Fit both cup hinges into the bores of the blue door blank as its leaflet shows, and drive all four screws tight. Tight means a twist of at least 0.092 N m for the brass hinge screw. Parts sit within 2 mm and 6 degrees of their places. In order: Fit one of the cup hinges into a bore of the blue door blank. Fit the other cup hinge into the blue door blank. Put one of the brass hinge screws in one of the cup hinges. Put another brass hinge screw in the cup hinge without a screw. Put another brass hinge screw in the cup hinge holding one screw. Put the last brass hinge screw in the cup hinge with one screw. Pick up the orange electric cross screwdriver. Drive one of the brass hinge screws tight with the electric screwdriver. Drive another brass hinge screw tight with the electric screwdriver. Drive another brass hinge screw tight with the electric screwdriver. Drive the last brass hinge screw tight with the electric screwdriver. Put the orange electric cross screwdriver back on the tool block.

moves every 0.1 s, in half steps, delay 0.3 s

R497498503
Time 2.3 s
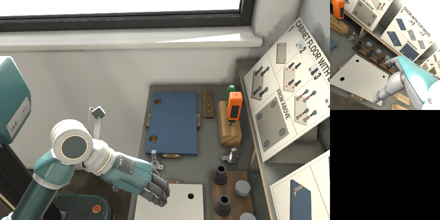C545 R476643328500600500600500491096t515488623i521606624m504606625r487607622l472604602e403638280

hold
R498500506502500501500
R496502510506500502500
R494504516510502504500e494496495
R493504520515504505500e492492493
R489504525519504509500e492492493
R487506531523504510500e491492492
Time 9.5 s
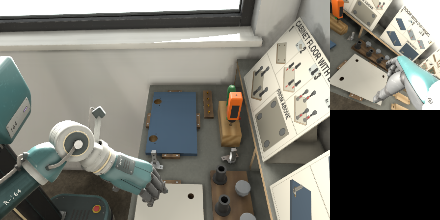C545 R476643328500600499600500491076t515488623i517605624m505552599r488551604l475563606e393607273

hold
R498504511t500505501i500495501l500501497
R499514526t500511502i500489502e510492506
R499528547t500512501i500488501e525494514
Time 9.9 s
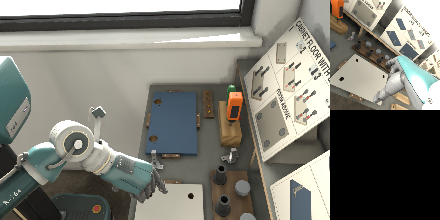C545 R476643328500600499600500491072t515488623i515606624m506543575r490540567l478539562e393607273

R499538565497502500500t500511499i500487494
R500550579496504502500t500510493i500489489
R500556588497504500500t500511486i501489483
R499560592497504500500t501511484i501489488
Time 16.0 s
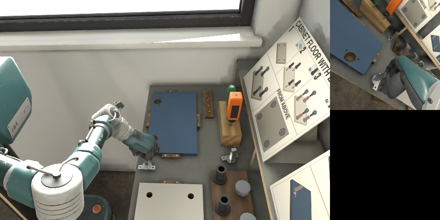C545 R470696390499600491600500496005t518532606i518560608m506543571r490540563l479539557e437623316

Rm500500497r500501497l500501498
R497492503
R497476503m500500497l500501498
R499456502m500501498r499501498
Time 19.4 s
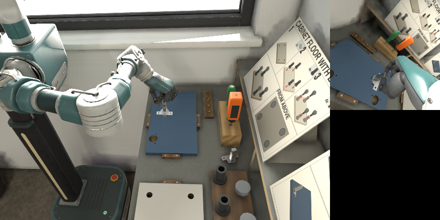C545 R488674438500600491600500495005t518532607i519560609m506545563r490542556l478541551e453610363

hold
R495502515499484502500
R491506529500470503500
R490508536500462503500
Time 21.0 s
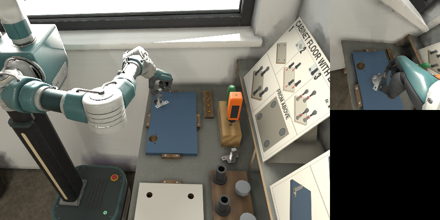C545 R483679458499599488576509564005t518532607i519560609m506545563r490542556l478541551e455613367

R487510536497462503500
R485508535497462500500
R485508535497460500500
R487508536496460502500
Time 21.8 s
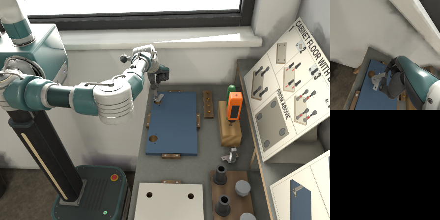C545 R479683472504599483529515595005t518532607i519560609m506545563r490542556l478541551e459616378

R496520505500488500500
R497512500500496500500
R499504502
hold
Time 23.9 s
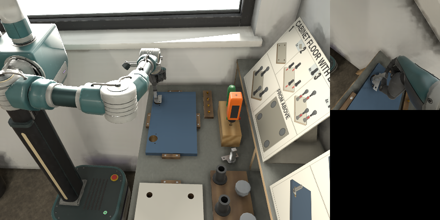C545 R477690477510598483497517599005t518532607i518560608m506545563r490543556l478541551e460621383

R498502506
R498502506
R497502503503500500500
R497502497508500499500
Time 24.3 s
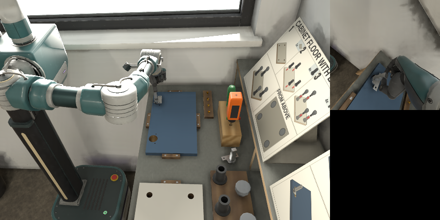C545 R477691477510598483497517598005t518532607i518560608m506545563r490543556l478541551e460622384

R498500490516500500500
R499502486521500500500
R499504486518500500500
R498506487516500500500
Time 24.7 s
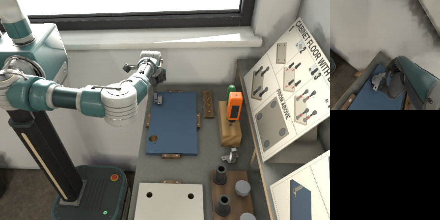C545 R477692477510599487497513599005t518532607i518560608m506545563r490543556l478541551e460623383

hold
hold
hold
hold
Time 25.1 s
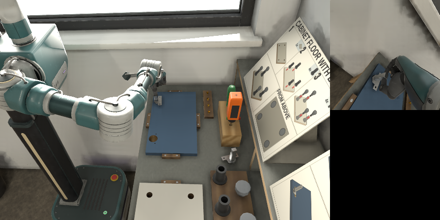C545 R477693474510600500497500600005t518532607i518560608m506545563r490543556l478541551e457628374

R499500502
hold
hold
hold
hold
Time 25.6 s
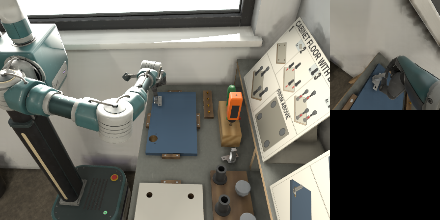C545 R477693474510600500497500600005t518532607i518560608m506545563r490543556l478541551e457629373

R497500503500506500500
R498502506498510499500
R499502504498508499500
hold
hold
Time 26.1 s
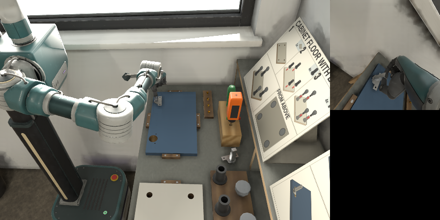C545 R477693475510600500499500600005t518532607i518560608m506545563r490543556l478541551e457629373

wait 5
R497500500500500497500
R497504500
R497506503
R497506503
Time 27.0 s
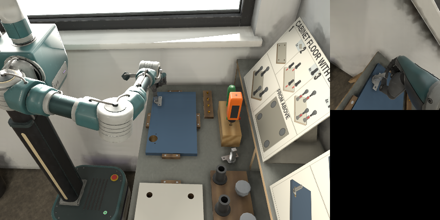C545 R477693475510600499502500600005t518532607i518560608m506545563r490543556l478541551e457629373

R499508502
hold
Rt499505498i502492496
Rt500502499i501497499
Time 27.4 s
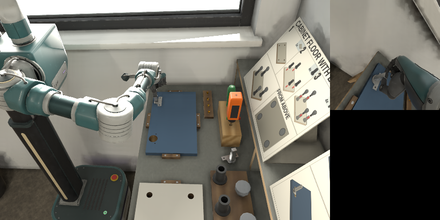C545 R477694475511599500502500600005t518532607i518559608m506545563r490543556l478541551e457629373

Rt500499500i500501500
Rt500498500
Rt500497500i499502500
Rt500497500i500502500
Rt499495501i499507500m500500502r500499501l500499501
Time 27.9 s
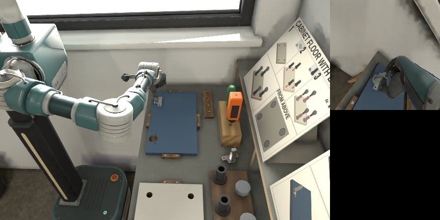C545 R477694475511599500502500600006t518532607i519560608m506545563r490543556l478541551e457629373

Rt499493500i499509500m500499505r500499504l501498503
Rt499495500m500498507l501498505
Rm500499507r500499507
Rm500500505
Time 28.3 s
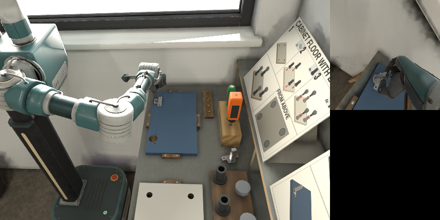C545 R477695475511599499502500600014t517526607i518566608m506545564r490542557l478541552e457630373

Rm500501503r500499504l500500502
Rr500500502
Rm500500501l500500502
Rr500500501
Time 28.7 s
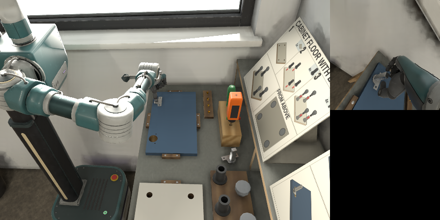C545 R477695475511599499502500600020t517522607i517571608m506543573r490540564l479539557e457629373

R497498503l501500502
R497490503e502490501
R497478503e501484498
R499470502e501480498
R498466499t500501500i500499500
R505466488501504498500t500503499i500497499r500500499l500500499
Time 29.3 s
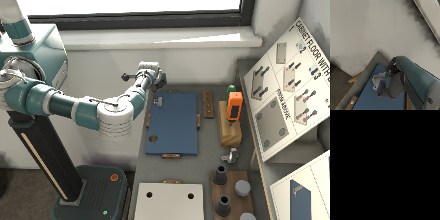C545 R477694475511599499502500600020t517522607i517571608m506543574r490540566l479539560e457629373

R514468475500512497500t500502500i500499500r500499500l500501500
R532478448500522494500t500501500r500499500l500500501
R544492425498530493500r500500501l500500501
R552498410497534492500r500501500
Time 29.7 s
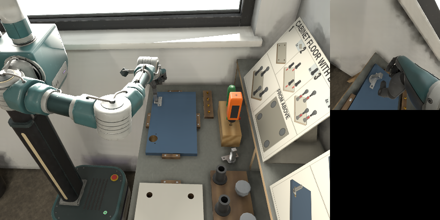C545 R478687473512599500504500600017t517524606i517569608m506543574r490540566l479539559e457624372

R554498407498536490500e469488438
R556498408498536490500
R556498408497536492500
R557498410494536492500
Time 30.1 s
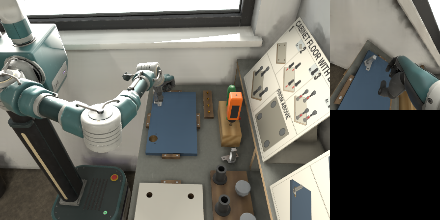C545 R488685456516599495526500597017t517525607i517570608m506543574r490540566l479539560e452622360

R561498412494538492500
R562498413494538492500
R565498416494536492500e483496477
R569498417492536491500e492496488
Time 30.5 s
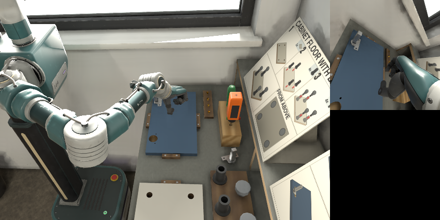C545 R500684436520597488550500586017t517524607i517570608m506543574r490540566l479539560e445620349

R574496421491536492500e500498497
R578496425492536493500e508502507
R582496431492536493500e515502516
R585498436492536493500e523502528
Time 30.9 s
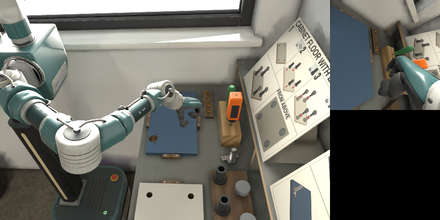C545 R515684417521595478572500570017t517524607i517570608m506543574r490540566l479539560e442620345

R589496440490536494500
R588496447490536494500
R580498453491532495500
R564506463493526496500
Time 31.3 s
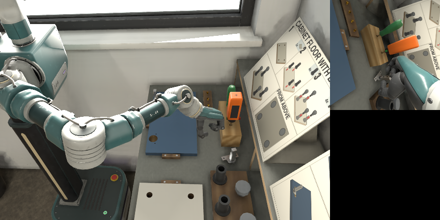C545 R533684401517593468588500548017t517524607i517570608m506543574r490540566l479539560e444620348

R545516473494520498500
R522522487497512497500
R507520498
R500512503
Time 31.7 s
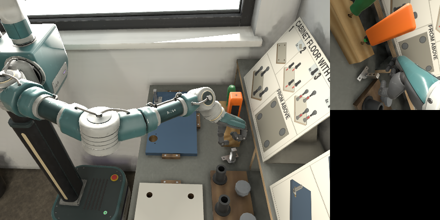C545 R548684391511591460596501528017t517524607i517570608m506543574r490540566l479539560e451622358

R500506503
hold
hold
hold
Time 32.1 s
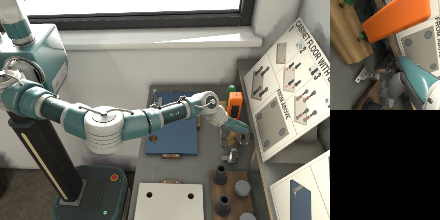C545 R550688389510591459597500524017t517524607i517569608m506543574r490540566l479539560e452625362

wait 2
Ri500501500
Ri500501499
R497496503
hold
R497496503
hold
Ri499502501
hold
R497508503e505502507
R495520503e503508505
R495528503e502512507
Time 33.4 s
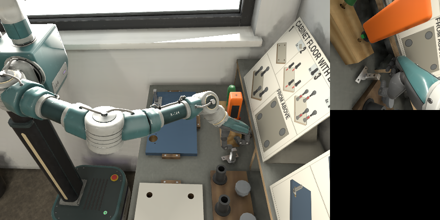C545 R550688390510591459597500524017t517524607i517569607m506543574r490540566l479539560e452625362

R493530502i500499500
R496524502
R496520502
hold
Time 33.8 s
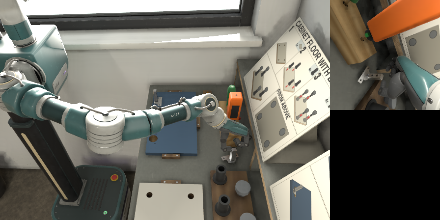C545 R550691390510591459597500524018t517524607i517571608m506543574r490540566l479539560e453626362

hold
hold
Rt501505500i501495500
hold
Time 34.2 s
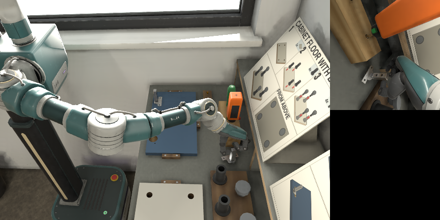C545 R550696390510591459597500524017t517524607i517570608m506543574r490540566l479539560e453628363

Ri501495500
Ri500495500
Rt500501500i500495500
Rt500502500i500495500
Rt500503500i501495500
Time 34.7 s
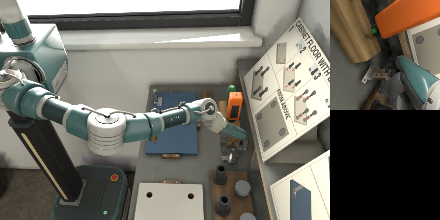C545 R550695390510591459597500524010t517529607i518565608m506543574r490540566l479539560e453628363

Rt500500499i500497500
Rt500502498i500497498r500500499l500500499
Rt501505497i501495496m500500497r500500497l501500497
Rt501508497i502493496
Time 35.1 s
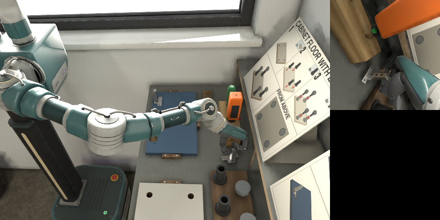C545 R550695390510591459597500524006t517530607i518560608m506543574r490540566l479539560e453628363

Rm500500497r500500497l501501497
Rt500507497i501491496m500500497r500500497l501500497
Rm500500497r500500497l500500498
Rm500500497r500500497l500500498
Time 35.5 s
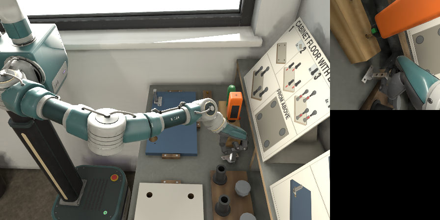C545 R550696390510591459597500524005t518532606i518559608m506543571r490540564l479539558e453628363

hold
Ri502491495m500500497r500501497l500501498
hold
Rm500500497l500501498
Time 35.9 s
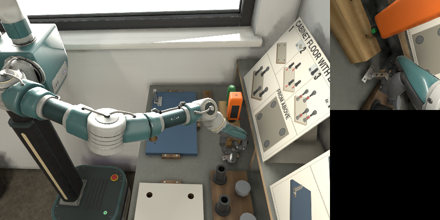C545 R550695390510591459597500524005t518532607i518560609m506543567r490540559l479540554e453628363

Rm500501498r500501498
R496500502
hold
Rm500501499r499502499l500501499
R499500502
hold
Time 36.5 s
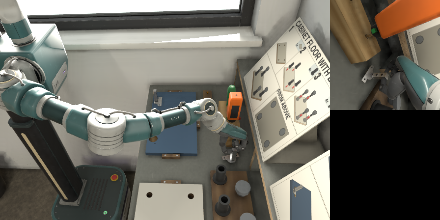C545 R550695390511591459597500524005t518532607i518560608m506544563r490542556l478541552e453628363

R499494502
R499484502
R499470502
R495460503
R488456505499508502500
R481460507499516502500
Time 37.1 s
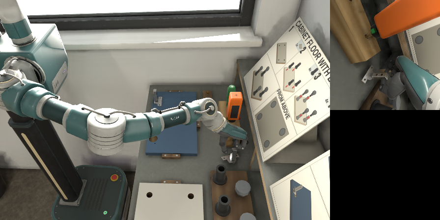C545 R550695390510591459597500524005t518532607i518560608m506545563r490543555l478542551e453627363

R466472515499526502500
R453488517500532503500
R446496519499536504500
R445498521499538504500
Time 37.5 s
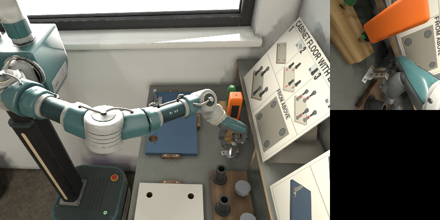C545 R548686390508591458598500519005t518532607i518560608m506545562r490543555l478542551e452623361

R445498521499538504500e508490518
R443498520499538504500e507490517
R445496518499538504500e507494517
R443498520502538504500
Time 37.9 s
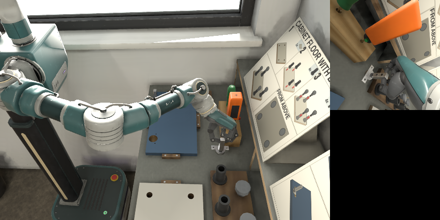C545 R537685394495591458600502494005t518532607i518560608m506545562r490543555l478542551e453622363

R443498520502538504500
R443500520502538504500
R443500520500538506500
R443500520500538506500
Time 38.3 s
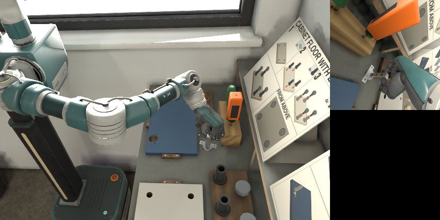C545 R525685397482591462594505467005t518532607i518560608m506545562r490543555l478542551e454621365

R443498520502538504500e505500512
R443498520502538504500e505482512
R443498520502538504500
R443498520503538503500
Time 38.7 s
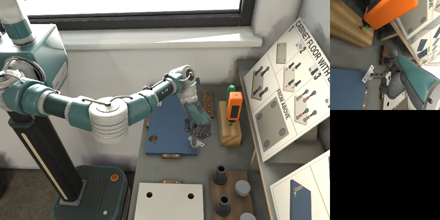C545 R513685401470590469582508443005t518532607i518560608m506545562r490543555l478542551e455622367

R443500520503538503500
R442498518503538503500
R442498521503538503500
R443500520503538503500
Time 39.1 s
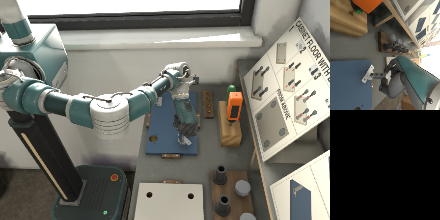C545 R501685406462590481563510423005t518532607i518560608m506545562r490543555l478542551e456621369

R443498520503538503500
R442498518503538503500
R442498518503538503500
R442500518503538503500
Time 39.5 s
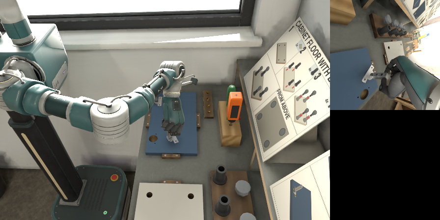C545 R491685409458590493542512410005t518532607i518560608m506545562r490543555l478542551e455623368

R446504519504536501500
R453510517504532501500
R470516511502522501500
R486518507502510501500
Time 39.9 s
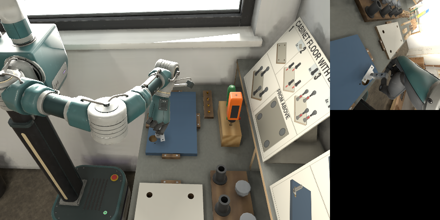C545 R479685414457590506516515402005t518532607i518560608m506545562r490543555l478542551e455622366

R496512505
hold
hold
hold
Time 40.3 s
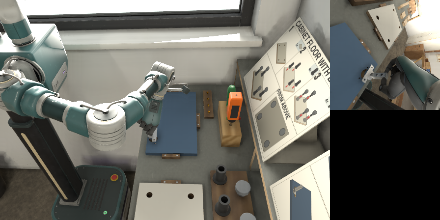C545 R471688417459590517496517401005t518532607i518560608m506545562r490543555l478542551e453625364

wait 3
R497504503500498497500
R497510503501496493500e502488501
R497510503500496494500e502484501
R499506502e503482505
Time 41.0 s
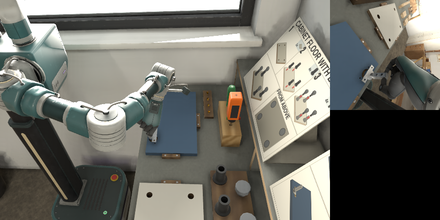C545 R471689417459590517496517402005t518532607i518560608m506545562r490543555l478542551e453626364

R499504502e503484505
R499502502t499506497i501490494e500488500
R498500499e503486500
R498500496e501486498
